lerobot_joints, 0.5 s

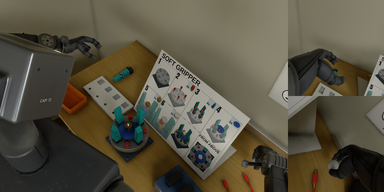R joints 36 56 -52 77 66 -37 -1, 569 -374 74, 1 0 -100, 97 26 1, 24, tips 12 20 104, 20 56 105, 5 57 105, -8 34 49, -18 33 44. L joints 86 78 -113 98 148 -2 4, 565 340 240, 33 -75 -57, -91 -41 0, 47, tips 13 -10 104, 20 -69 106, 5 -69 105, -8 -34 55, -18 -33 50. Torso joints 919. Base. Camera -18 -283 998, 52 35 -78, 56 -83 0
{"right_j1.pos": 36.5, "right_j2.pos": 56.2, "right_j3.pos": -52.0, "right_j4.pos": 76.6, "right_j5.pos": 66.0, "right_j6.pos": -37.3, "right_j7.pos": -1.3, "right_grip.pos": 29, "right_thumb_x.pos": 11.9, "right_thumb_y.pos": 20.3, "right_thumb_z.pos": 104.2, "right_index_x.pos": 20.4, "right_index_y.pos": 56.0, "right_index_z.pos": 105.2, "right_middle_x.pos": 4.8, "right_middle_y.pos": 57.2, "right_middle_z.pos": 104.9, "right_ring_x.pos": -8.4, "right_ring_y.pos": 34.0, "right_ring_z.pos": 48.9, "right_little_x.pos": -18.1, "right_little_y.pos": 33.5, "right_little_z.pos": 44.0, "left_j1.pos": 86.4, "left_j2.pos": 78.3, "left_j3.pos": -112.9, "left_j4.pos": 98.1, "left_j5.pos": 147.9, "left_j6.pos": -2.2, "left_j7.pos": 3.6, "left_grip.pos": 58, "left_thumb_x.pos": 13.2, "left_thumb_y.pos": -9.6, "left_thumb_z.pos": 104.4, "left_index_x.pos": 20.5, "left_index_y.pos": -68.9, "left_index_z.pos": 105.5, "left_middle_x.pos": 5.3, "left_middle_y.pos": -68.8, "left_middle_z.pos": 104.9, "left_ring_x.pos": -8.1, "left_ring_y.pos": -33.6, "left_ring_z.pos": 55.5, "left_little_x.pos": -18.2, "left_little_y.pos": -32.7, "left_little_z.pos": 50.4, "t1.pos": 919.3, "forward.pos": 0.0, "left.pos": 0.0, "turn_left.pos": 0.0}

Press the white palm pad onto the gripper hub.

{"right_j1.pos": 31.6, "right_j2.pos": 73.5, "right_j3.pos": -47.5, "right_j4.pos": 112.1, "right_j5.pos": 56.6, "right_j6.pos": -47.3, "right_j7.pos": 24.9, "right_grip.pos": 11, "right_thumb_x.pos": 14.1, "right_thumb_y.pos": 42.3, "right_thumb_z.pos": 97.2, "right_index_x.pos": 18.2, "right_index_y.pos": 44.2, "right_index_z.pos": 102.4, "right_middle_x.pos": 4.7, "right_middle_y.pos": 47.2, "right_middle_z.pos": 101.9, "right_ring_x.pos": -8.4, "right_ring_y.pos": 34.8, "right_ring_z.pos": 48.2, "right_little_x.pos": -18.2, "right_little_y.pos": 35.2, "right_little_z.pos": 42.5, "left_j1.pos": 86.3, "left_j2.pos": 78.1, "left_j3.pos": -112.9, "left_j4.pos": 97.9, "left_j5.pos": 148.0, "left_j6.pos": -2.2, "left_j7.pos": 3.6, "left_grip.pos": 57, "left_thumb_x.pos": 13.4, "left_thumb_y.pos": -10.1, "left_thumb_z.pos": 104.3, "left_index_x.pos": 20.5, "left_index_y.pos": -69.0, "left_index_z.pos": 105.5, "left_middle_x.pos": 5.4, "left_middle_y.pos": -68.9, "left_middle_z.pos": 105.0, "left_ring_x.pos": -8.1, "left_ring_y.pos": -33.6, "left_ring_z.pos": 55.5, "left_little_x.pos": -18.1, "left_little_y.pos": -32.7, "left_little_z.pos": 50.5, "t1.pos": 919.3, "forward.pos": 0.0, "left.pos": 0.0, "turn_left.pos": 0.0}
